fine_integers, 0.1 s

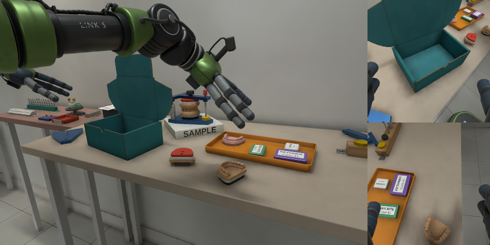R 412 -464 167, 6 -70 -71, -100 -7 -1, 126, tips 0 -75 146, 12 74 147, -12 74 147. L 439 85 190, 46 -68 -57, -83 -56 0, 126, tips 0 75 145, 12 -74 147, -12 -74 147. Base. Camera -83 -522 287, 89 36 -29, 36 -93 -6
41239,-46403,16746,18379,-17103,7606,12610,0,-7487,14558,1151,7366,14673,-1152,7365,14673,43945,8454,18976,21680,-11540,11317,12610,0,7519,14543,1152,-7409,14653,-1151,-7409,14653,0,0,0

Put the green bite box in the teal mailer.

41361,-46323,16737,18375,-17082,7607,12610,0,-7483,14560,1151,7361,14675,-1151,7361,14675,44111,8508,18910,21687,-11525,11301,12610,0,7519,14543,1151,-7410,14652,-1152,-7410,14652,2776,-4263,1016
